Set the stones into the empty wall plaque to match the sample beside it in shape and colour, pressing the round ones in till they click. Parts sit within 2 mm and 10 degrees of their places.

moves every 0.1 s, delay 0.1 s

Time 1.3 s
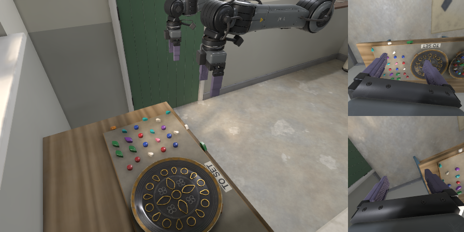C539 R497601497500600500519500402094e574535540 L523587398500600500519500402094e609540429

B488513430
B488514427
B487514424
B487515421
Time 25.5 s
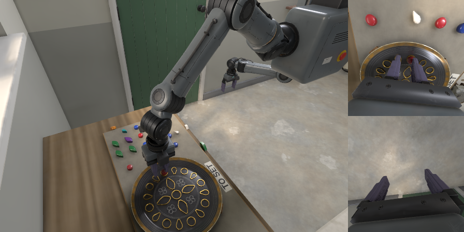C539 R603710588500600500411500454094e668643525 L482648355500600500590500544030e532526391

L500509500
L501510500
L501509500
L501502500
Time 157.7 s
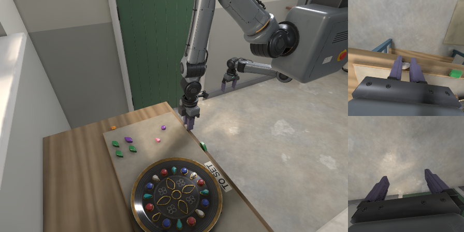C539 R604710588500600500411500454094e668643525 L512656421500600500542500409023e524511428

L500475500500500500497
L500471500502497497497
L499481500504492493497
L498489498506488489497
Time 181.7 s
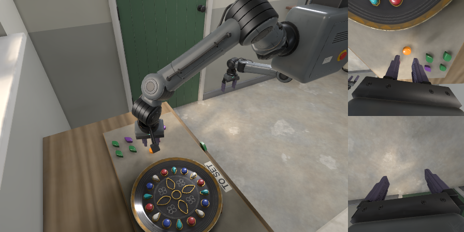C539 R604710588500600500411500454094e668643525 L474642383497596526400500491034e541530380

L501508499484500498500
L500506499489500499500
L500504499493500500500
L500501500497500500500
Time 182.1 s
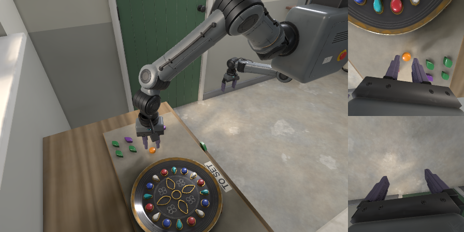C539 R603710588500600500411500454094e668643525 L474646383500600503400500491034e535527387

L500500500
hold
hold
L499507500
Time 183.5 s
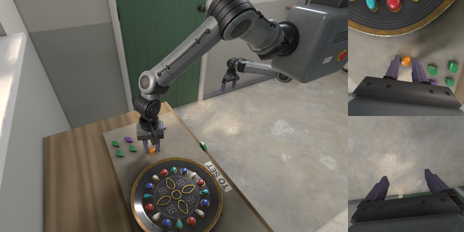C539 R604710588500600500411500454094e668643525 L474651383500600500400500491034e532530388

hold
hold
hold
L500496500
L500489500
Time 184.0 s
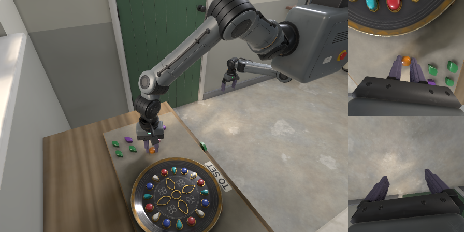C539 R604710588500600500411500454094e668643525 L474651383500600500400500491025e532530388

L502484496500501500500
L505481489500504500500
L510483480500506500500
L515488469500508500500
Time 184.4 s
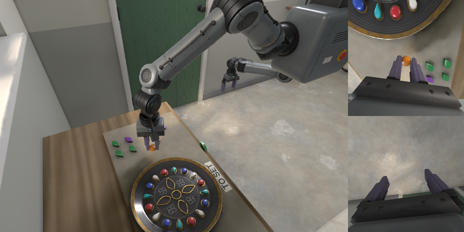C539 R603710588500600500411500454094e668643525 L475644380499600500400499495025e535526388

L518493463500509500500
L520497459500510500500
L521499458500510500500
L520500457500510500500
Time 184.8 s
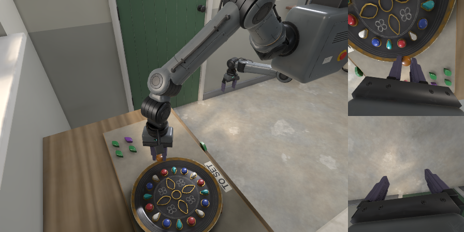C539 R604710588500600500411500454094e668643525 L483642363500600500400500509025e540522386

L520500458500510500500
L520501459499509500500
L518504462499508500500
L515507468500508500500
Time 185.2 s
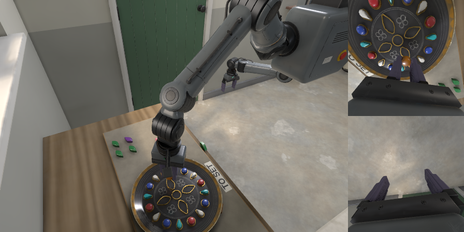C539 R604710588500600500411500454094e668643525 L492642345500600500403500524025e544523383

L511509477500506500500
L507510486499504500500
L503508493
L501503498500501500500
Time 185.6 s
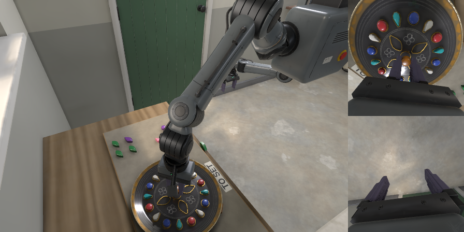C539 R604710588500600500411500454094e668643525 L497646336500600500405500532025e544527380

L500500500
hold
hold
L500505500500500500490
L500510500
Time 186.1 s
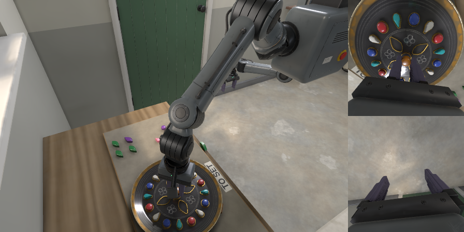C539 R604710588500600500411500454094e668643525 L497646336500600500405500532025e544528379

L500510500
L500506499
L499505500
L499505500
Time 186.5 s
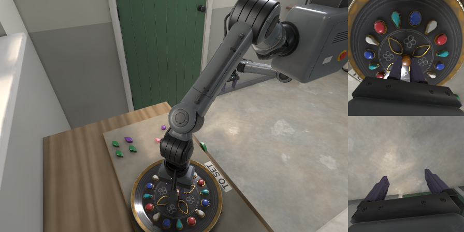C539 R604710588500600500411500454094e668643525 L497650336500600500405500532024e543530378

L500503500
hold
hold
L500500500
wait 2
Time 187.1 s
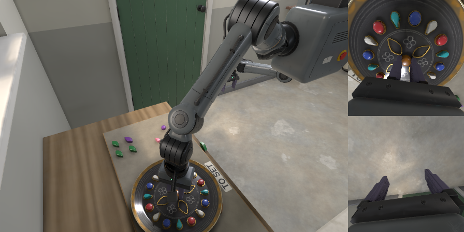C539 R603710588500600500411500454094e668643525 L496651336500600500405500532024e543531378

hold
L500500500500500500510
hold
hold
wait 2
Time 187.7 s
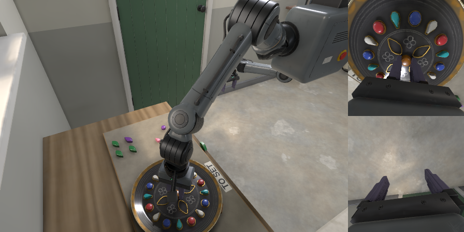C539 R604710588500600500411500454094e668643525 L497651336500600500405500532032e543531378

hold
L500499500
L500495500
L498492501
L493493502
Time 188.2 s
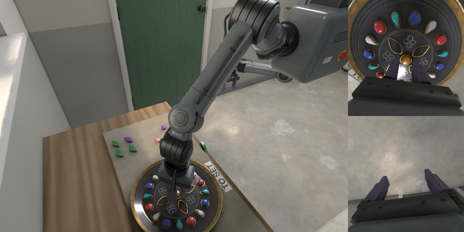C539 R604710588500600500411500454094e668643525 L496649336500600500405500532034e543530379

L489496504
L488499504
L491503503
L497507501
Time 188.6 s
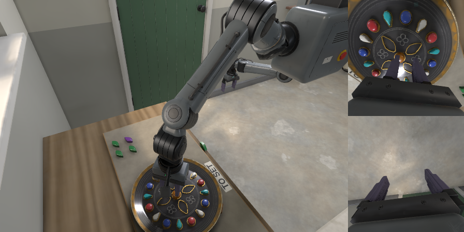C539 R603710588500600500411500454094e668643525 L492648337500600500405500532034e541530380

L500508500
L501510500
hold
L501502500
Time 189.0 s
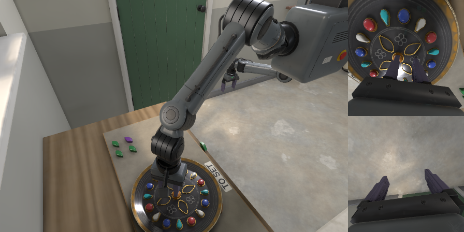C539 R603710588500600500411500454094e668642525 L491649337501600500405501532034e540531380

L501497500
hold
L499498499
hold
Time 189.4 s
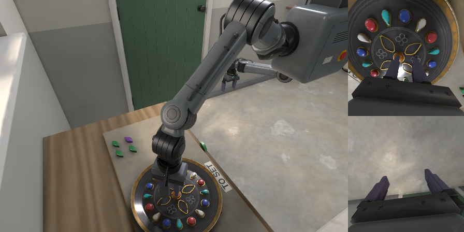C539 R604710588500600500411500454094e668643525 L492648337500600500405500532034e540531380

hold
L501496500500500500516
L501491501500499500500
L504489506500491500500
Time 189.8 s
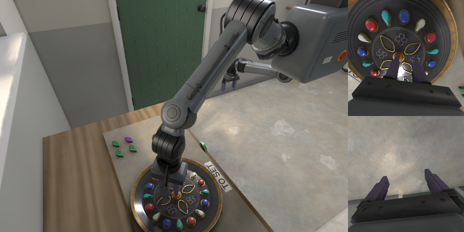C539 R604710588500600500411500454094e668643525 L492647337500600500405500532034e541530380

L507490512500483500500
L512493518500476500500
L516496522500472500500
L517498526501469500500
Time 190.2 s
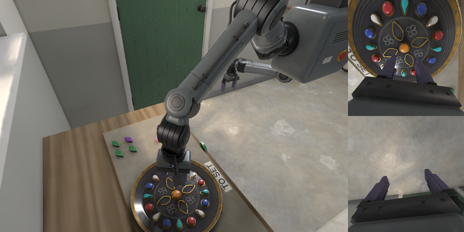C539 R603710588500600500411500454094e668643525 L496643343500600500400500504050e546525380

L518498527501468500500
L518499527500468500500
L518500527500467499500
L518500527501467499500e514492499
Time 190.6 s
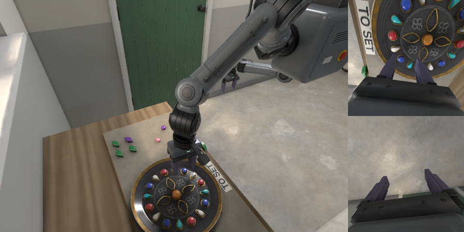C539 R604710588500600500411500454094e668643525 L504642355499600500410499456050e556521377

L518500527501467500500e501481514
L518500527500467500500e488474527
L518500527500467500500e484475532
L519500527501467500500e484479531
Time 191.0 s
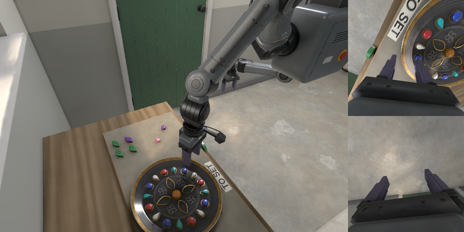C539 R604710588500600500411500454094e668642525 L511642365499600500438499422050e558513382

L519500526501467500500e484482530
L518501526501467500500e484485529
L518502527501467500500e486489527
L518504527500467500500e491493518
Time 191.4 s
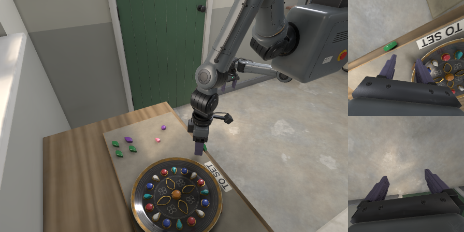C539 R604710588500600500411500454094e668642525 L520643379499600500489500401050e550505396

L516507524500469500500e496498507
L513510519501473500500e497503498
L510513514501477499500e496506494
L506512509500483499500
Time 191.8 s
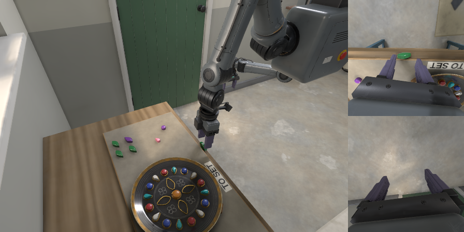C539 R604710588500600500411500454094e668642525 L525646388499600500529500404050e548503400

L503509505500489500500
L501504502
hold
L500500500500500500500
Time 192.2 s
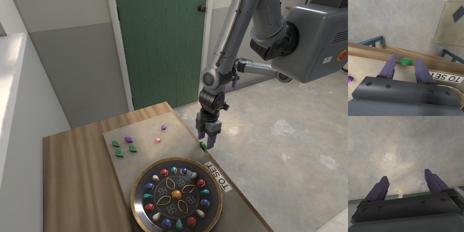C539 R604710588500600500411500454094e668643525 L527649390500600500546500411050e546506398

hold
L500501500
L500508500
L500515500
L500515500
L500510501
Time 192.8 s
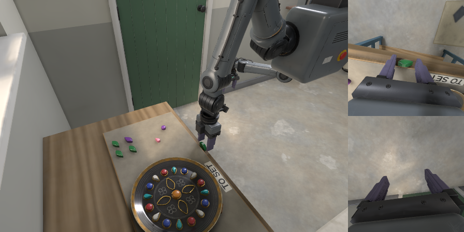C539 R604710588500600500411500454094e668643525 L527653390500600500546500411050e544509396

L500505500
hold
hold
L500500500
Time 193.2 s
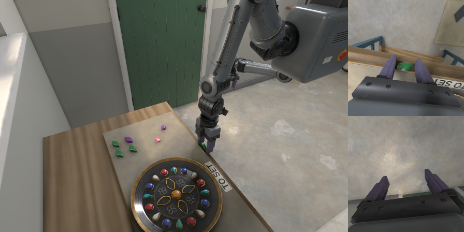C539 R604710588500600500411500454094e668643525 L527656390500600500546500411050e542511395

L500500500500500500497
hold
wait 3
L500500500500500500497
hold
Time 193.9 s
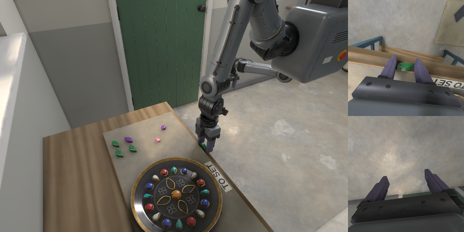C539 R604710588500600500411500454094e668643525 L527656390500600500546500411044e542511395

L500500500500500500497
hold
L500500500500500500497
hold
L500500500500500500497
L500497500500500500497
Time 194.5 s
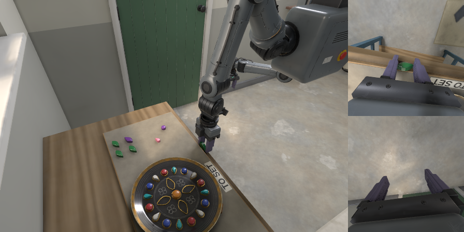C539 R604710588500600500411500454094e668643525 L527656390500600500546500411041e542511395

L500483500500500500497
L500470500500501499497
L498474500502507496497
L497485499503514492497
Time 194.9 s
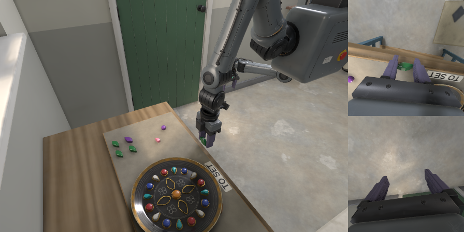C539 R604710588500600500411500454094e668643525 L527649390500600500545500411041e547506398

L493491498504520489497
L489493497504523487497
L486494497502525485497
L485495497501526484497
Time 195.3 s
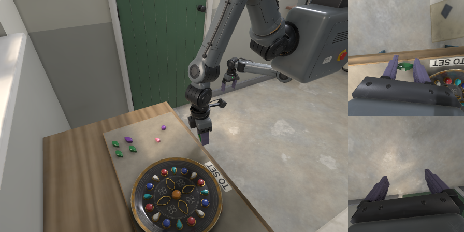C539 R604710588500600500411500454094e668643525 L524643389519598503514500401041e543504404

L484497497500527484497
L484499496498527484497
L484499496496527485500e466519538
L484499497494527485500
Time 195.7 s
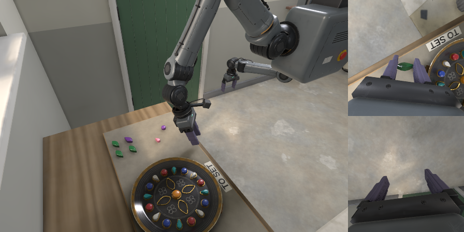C539 R604710588500600500411500454094e668643525 L517642388541591489473500404041e528510416

L484500497492527486500
L484501496491527487500
L484501495490527488500
L484501496489527488500e484525549
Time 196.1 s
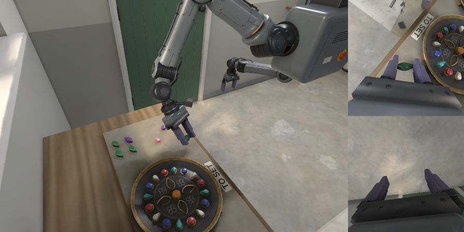C539 R603710588500600500411500454094e668643525 L510642386548578460437500423041e516520434

L484501497488527490500e487526544
L485503497487527491500e490524528
L486504496486527493500e490524514
L486504495486526494500e490525506
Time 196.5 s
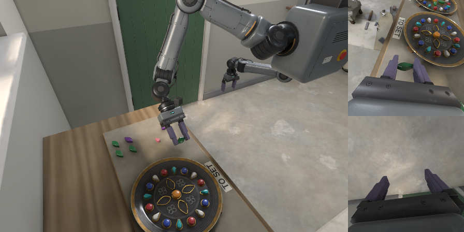C539 R603710588500600500411500454094e668643525 L503643385536560429411500455041e510531451

L488505496487523496500e491524501
L491506498489519498500e492523499
L494505499492514499500e494519499
L496505499494509499500e495515498
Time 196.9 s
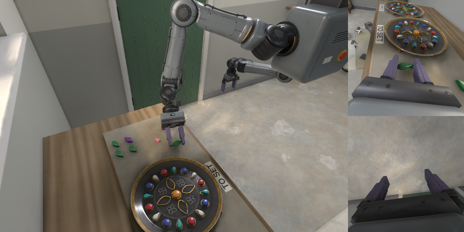C539 R604710588500600500411500454094e668643525 L498645383513544411401500485041e506541452

L498506499497504500500e496512495
L500508499499501501497e497508493
L500507500500500500497e498506495
L500505500500500500497
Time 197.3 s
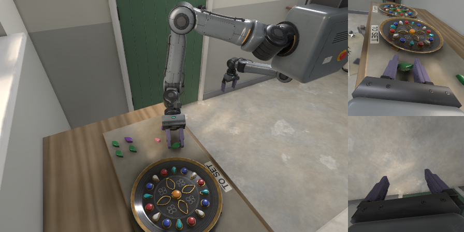C539 R603710588500600500411500454094e668643525 L497648383508541409400500491040e504547450

L500502501500500500497
hold
L499500500500500500497
L500500499500500500497
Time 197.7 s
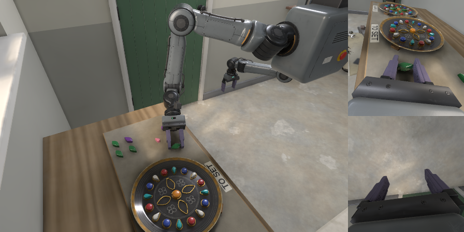C539 R604710588500600500411500454094e668643525 L497649383508541409400500491040e504548450

L500500500500500500497
L500500500500500500497
L500500500500500500497
L500500500500500500497
L500500500500500500497
L500500500500500500510
hold
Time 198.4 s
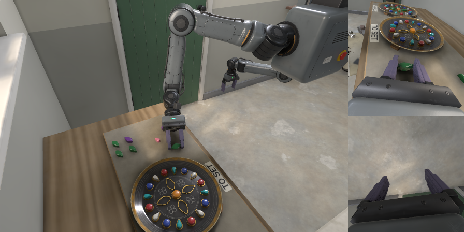C539 R604710588500600500411500454094e668643525 L497649383508541409400500491040e504548450

hold
hold
L500498500
L500490500
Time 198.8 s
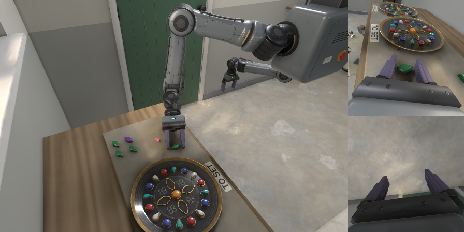C539 R604710588500600500411500454094e668643525 L497649383508541409400500491050e504548450

L500483500501501500500
L499486500505505500500
L499493500509511500500
L500496500513515500500
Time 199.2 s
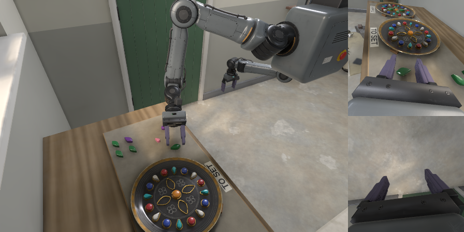C539 R603710588500600500411500454094e668643525 L497643383503545411400500497050e506541449

L501496500515517499500e516461489
L500496502517519497500e520460488
L500496503517520496500e524459482
L500496504517520495500e528461467
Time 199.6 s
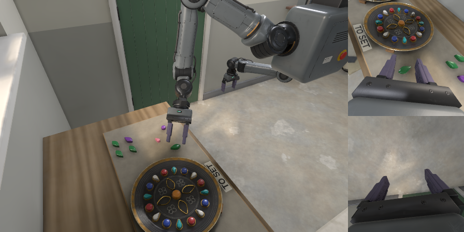C539 R604710588500600500411500454094e668642525 L497642384482565426403500524050e513524444

L501498504517521494500e530464461
L501501504517521492500e528471466
L500503504515520491500e525479472
L499503504515520490500e521486475
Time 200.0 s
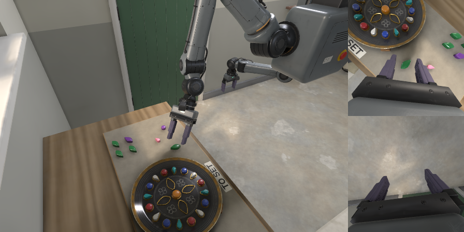C539 R604710587500600500411500454094e668642525 L497641385471583453415500553050e525509430

L499504504514521488500e515492479
L499504502513522487500e506497487
L500505502512522487500e501503491
L500505501511521486500e497506491
